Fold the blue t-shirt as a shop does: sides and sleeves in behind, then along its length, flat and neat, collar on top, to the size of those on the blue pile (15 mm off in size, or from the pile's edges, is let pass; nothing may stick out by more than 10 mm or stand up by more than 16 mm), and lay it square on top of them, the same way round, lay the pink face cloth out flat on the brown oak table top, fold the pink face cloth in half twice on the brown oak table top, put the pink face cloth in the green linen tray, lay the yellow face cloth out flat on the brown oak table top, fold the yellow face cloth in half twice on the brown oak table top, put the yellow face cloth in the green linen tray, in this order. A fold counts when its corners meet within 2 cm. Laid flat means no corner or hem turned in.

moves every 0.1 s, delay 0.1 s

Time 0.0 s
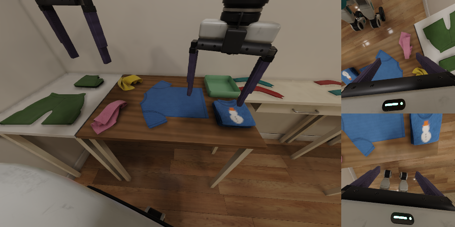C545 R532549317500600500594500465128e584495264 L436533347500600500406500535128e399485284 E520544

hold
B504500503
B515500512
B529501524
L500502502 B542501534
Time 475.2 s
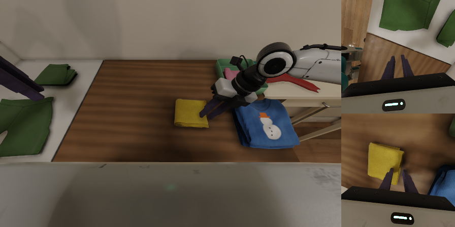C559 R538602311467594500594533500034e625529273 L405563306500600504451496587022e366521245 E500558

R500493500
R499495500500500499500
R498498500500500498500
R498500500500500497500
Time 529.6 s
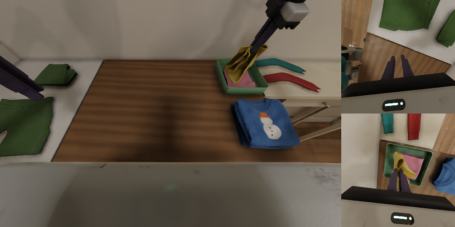C559 R589567374499598520503520402007e607512288 L405563306500600504451496587022e366521245 E500558

R499495513504500500500
R499497512503500500500
R499497512503501500500
R499498511
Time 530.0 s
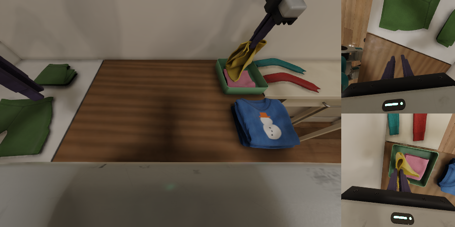C559 R588566379499597524503524403007e604512290 L405563306500600504451496587022e366521245 E500558

R500499506
R500499502501500499500
hold
hold
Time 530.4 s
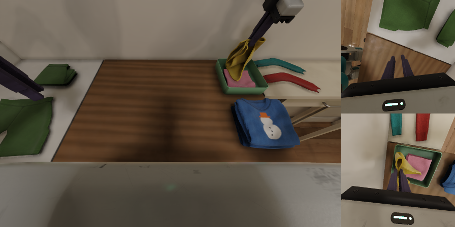C559 R588565381500597525503525403007e602512291 L405563306500600504451496587022e366521245 E500558

hold
hold
R500500500
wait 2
R500501501501502501500
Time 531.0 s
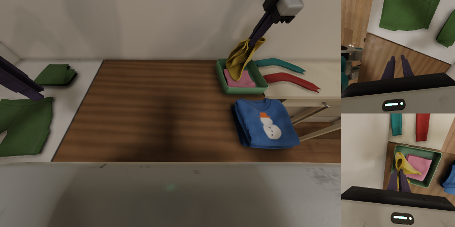C559 R588565381500597526503526403007e602512291 L405563306500600504451496587022e366521245 E500558

R500503502501505502500
R500504503501507503500
R500503503501507503500
R501503501501507503500e502498500
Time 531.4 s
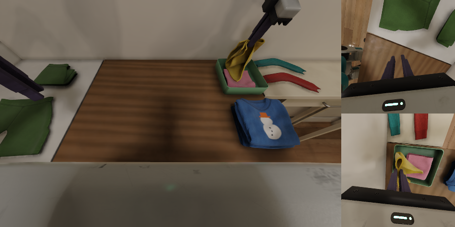C559 R588566382499596527495526404007e603513291 L405563306500600504451496587022e366521245 E500558

R501504500501507503500
R500504500501506502500
R500505500501504502500
R501504500
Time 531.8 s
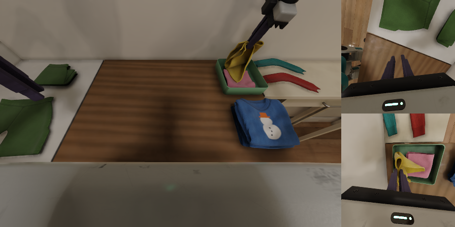C559 R588568382498596528485527405007e604513291 L405563306500600504451496587022e366521245 E500558

R501503499
hold
R500501500
hold
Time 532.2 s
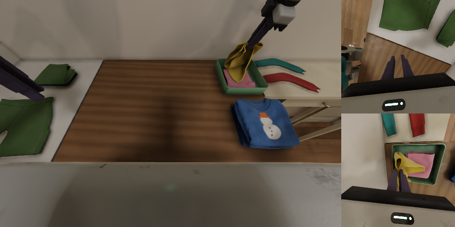C559 R589570382497596528484527405007e605514290 L405563306500600504451496587022e366521245 E500558

hold
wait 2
R500501497
R501502493
R502502491498499500500
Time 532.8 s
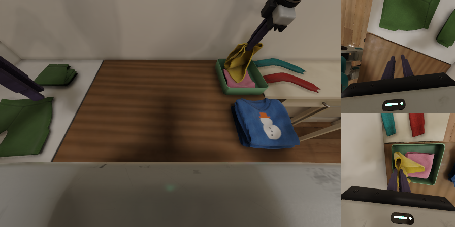C559 R589570381497596528484527405007e607514289 L405563306500600504451496587022e366521245 E500558

R502503491497497501500
R501504491496496502500
R502505490496496502500
R502505490496496502500
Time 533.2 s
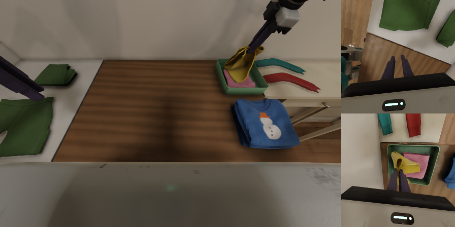C559 R589572377494597523489522403007e608515288 L405563306500600504451496587022e366521245 E500558

R502506490495495502500
R502506490495495501500
R502506490495495501500
R502506491496495502500
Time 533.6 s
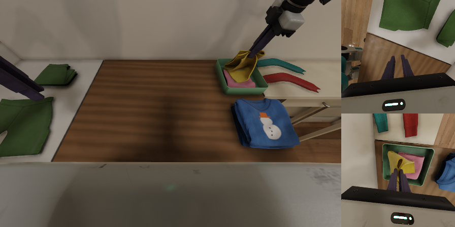C559 R590574373491598516495516401007e609516288 L405563306500600504451496587022e366521245 E500558

R502507491496496502500
R502507492495496501500
R501507493496496501500
R501506493496496501500
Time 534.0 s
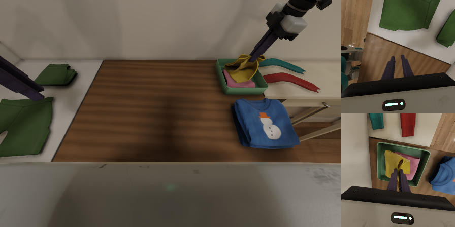C559 R591577369487599510501510400007e609518288 L405563306500600504451496587022e366521245 E500558

R502506494497496501500
R501504497498498501500
hold
hold
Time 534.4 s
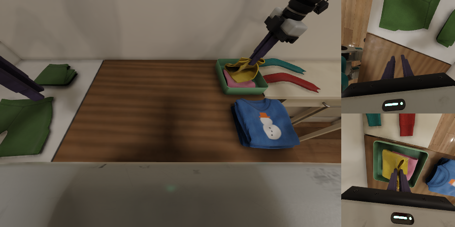C559 R592579367486599506505507400007e608519289 L405563306500600504451496587022e366521245 E500558

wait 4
R500502498
R500505496
R501507495500499499500
R502508494500498499500
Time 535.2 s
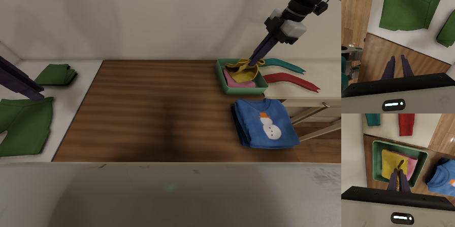C559 R592580367486599506505507400007e609520288 L405563306500600504451496587022e366521245 E500558

R502508494500498499500
R501509495501497498500e506499495
R501509496501496497500
R502509496501497497500
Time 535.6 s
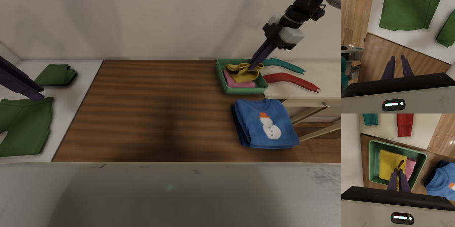C559 R592584364488599507508508401007e612520286 L405563306500600504451496587022e366521245 E500558

R502509496501497498500
R502509497501497498500
R502509497501497498500
R501509497501496498500
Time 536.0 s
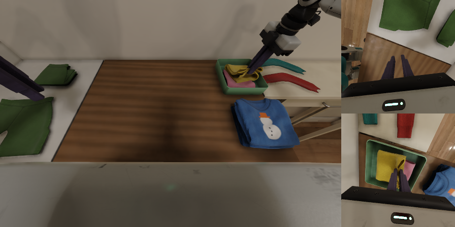C559 R593588363492599508513509401007e615521284 L405563306500600504451496587022e366521245 E500558

R502508499501497497500
R502507499500498498500
R501504499500498499500
hold
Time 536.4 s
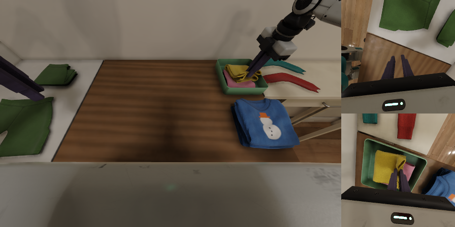C559 R594592362495599509517510402007e616522283 L405563306500600504451496587022e366521245 E500558

R500500500
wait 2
R500496501501500500500
R500493501
R500492502502500499500
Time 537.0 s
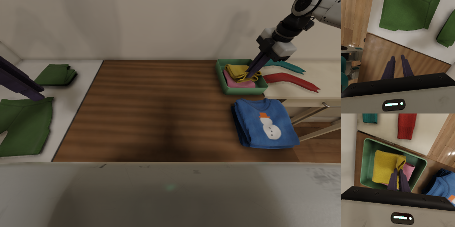C559 R594591362495599510518510402007e616522283 L405563306500600504451496587022e366521245 E500558

R500494502502500499500
R500498503502500499500
R500501505502500499500
R500503504502499500500
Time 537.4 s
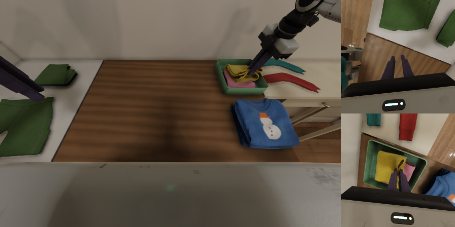C559 R594589363496599513518513402007e617521282 L405563306500600504451496587022e366521245 E500558

R501505501503499500500
R501506499
R500506499502500499500
hold
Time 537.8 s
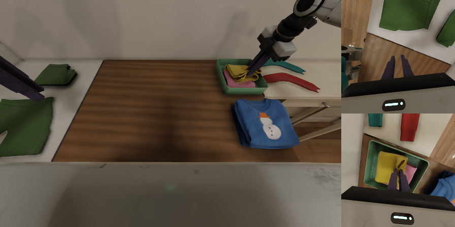C559 R594591364497599516518516403007e618523281 L405563306500600504451496587022e366521245 E500558

hold
hold
R500500500500500500504
hold
hold
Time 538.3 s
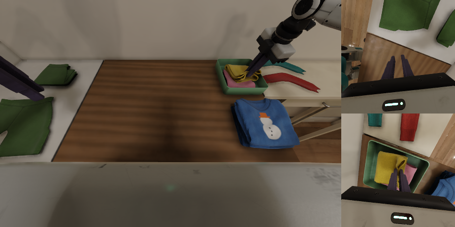C559 R594592364497599517518517403007e618523281 L405563306500600504451496587022e366521245 E500558

hold
R500500501500500500512
hold
R500500500500500500512
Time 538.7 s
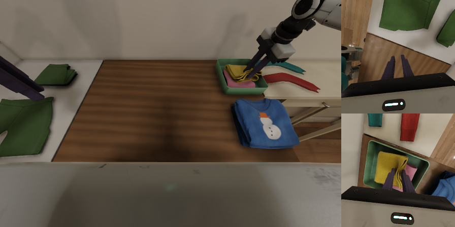C559 R594592364497599517518517403024e618523281 L405563306500600504451496587022e366521245 E500558

hold
R500500500500500500512
hold
R500500500500500500512
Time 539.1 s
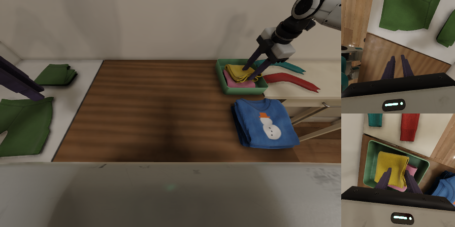C559 R594592364497599517518517403048e618523281 L405563306500600504451496587022e366521245 E500558

hold
R500500500500500500512
hold
hold
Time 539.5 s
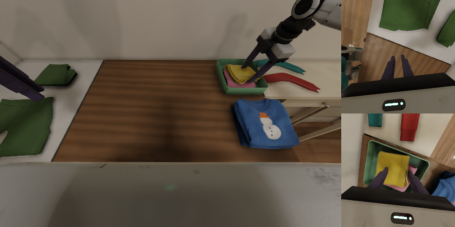C559 R594592364497599517518517403072e618523281 L405563306500600504451496587022e366521245 E500558

hold
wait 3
R501498496
R501495493
R501491493
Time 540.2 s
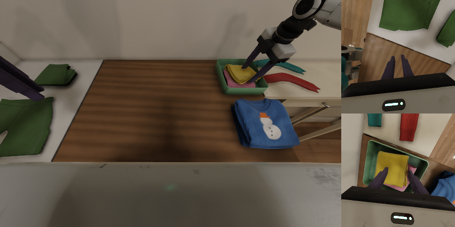C559 R594591362497599517518517403072e619522279 L405563306500600504451496587022e366521245 E500558

R502489495
R501487497
R500487498e500492498
R500487498
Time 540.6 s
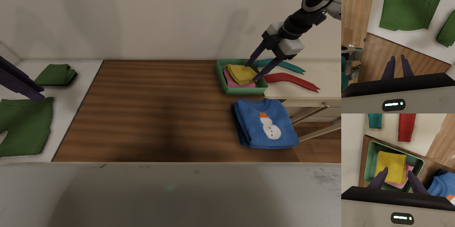C559 R595586361497599517518517403072e620521278 L405563306500600504451496587022e366521245 E500558

R500487499
R500488500
R500490500
R500495500
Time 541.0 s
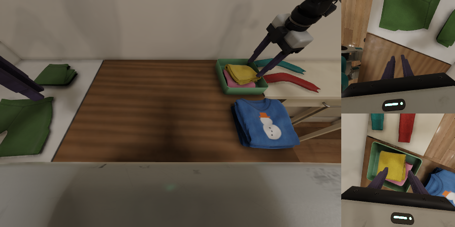C559 R595580360497599517518517403072e620518278 L405563306500600504451496587022e366521245 E500558

R500499500
R500500500
hold
R499500499500500500494
R497501493498500500500
R494501487496500500486
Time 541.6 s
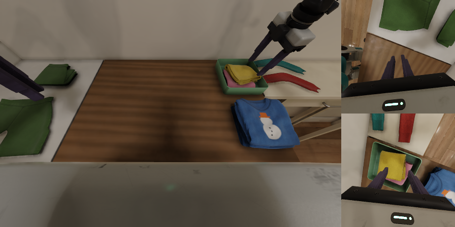C559 R595580360497599517518517403072e620518278 L405563306500600504451496587022e366521245 E500558

R492502483495500499500
R491503481494499499492
R491504480493499499500
R492505481494500499494
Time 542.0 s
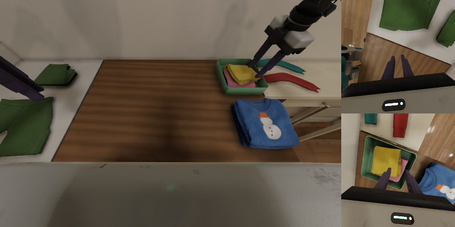C559 R592580353498600509519510402050e620518277 L405563306500600504451496587022e366521245 E500558

R492508481494499499500
R493509482494499499500e500498499
R494510485
R495510488
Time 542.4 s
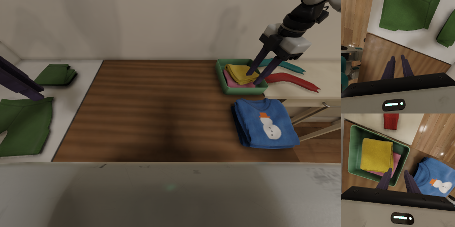C559 R588584345500600500520500402044e620517277 L405563306500600504451496587022e366521245 E500558

R498511492
R500510497
R500511499
R500513499
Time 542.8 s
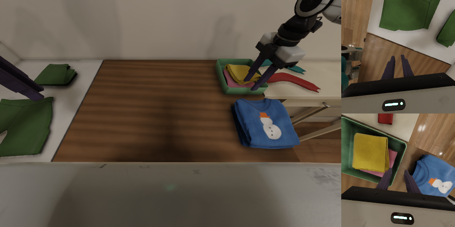C559 R587588341500600500520500402044e622519275 L405563306500600504451496587022e366521245 E500558

R500513499
R500513500
R500512500
R500510500
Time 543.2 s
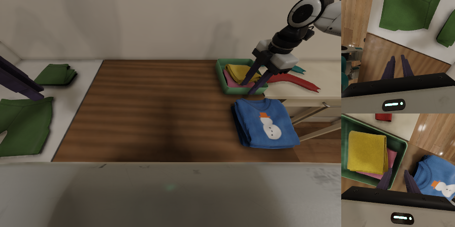C559 R587594341500600500520500402044e622522275 L405563306500600504451496587022e366521245 E500558

R500506500
hold
hold
hold
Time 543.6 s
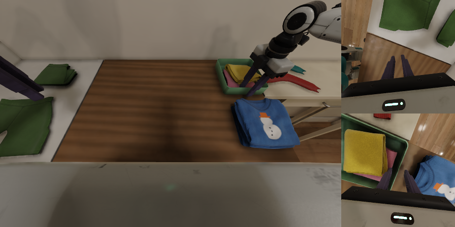C559 R587597341500600500520500402044e622522275 L405563306500600504451496587022e366521245 E500558

R500500501
R500500502
R499500503
R499499504
R499499504
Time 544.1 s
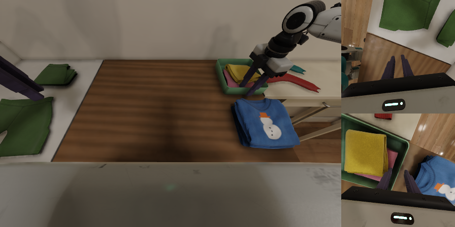C559 R587596342500600500520500402044e622522276 L405563306500600504451496587022e366521245 E500558

R499500504
R499500504
R499500504
R499500503
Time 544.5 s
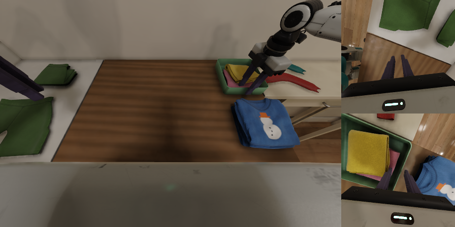C559 R586596344500600500520500402044e621522278 L405563306500600504451496587022e366521245 E500558

R500500503
hold
hold
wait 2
R500499497
